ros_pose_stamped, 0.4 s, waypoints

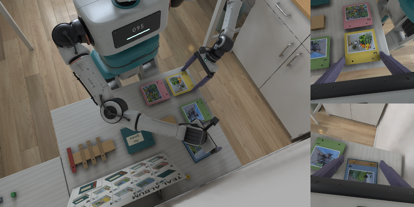R 582 111 53, 4 54 -84, 100 -8 0, 123. L 274 221 26, -9 -52 -85, -98 17 0, 119. Base. Camera 681 -284 1024, -34 25 -90, 54 84 3
right_pose: {position: {x: 0.5819, y: 0.1113, z: 0.0533}, orientation: {x: -0.703, y: -0.652, z: -0.208, w: 0.191}}
right_gripper: {position: 0.1229}
left_pose: {position: {x: 0.2743, y: 0.2208, z: 0.0262}, orientation: {x: 0.618, y: -0.736, z: 0.176, w: 0.212}}
left_gripper: {position: 0.1189}
base: {forward: 0.0000, left: 0.0000, turn_left: 0.000}

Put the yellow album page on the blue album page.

right_pose: {position: {x: 0.5252, y: 0.0407, z: 0.0733}, orientation: {x: -0.706, y: -0.649, z: -0.210, w: 0.190}}
right_gripper: {position: 0.1280}
left_pose: {position: {x: 0.2912, y: 0.2101, z: 0.0562}, orientation: {x: 0.618, y: -0.736, z: 0.176, w: 0.212}}
left_gripper: {position: 0.1100}
base: {forward: 0.0000, left: 0.0000, turn_left: 0.001}
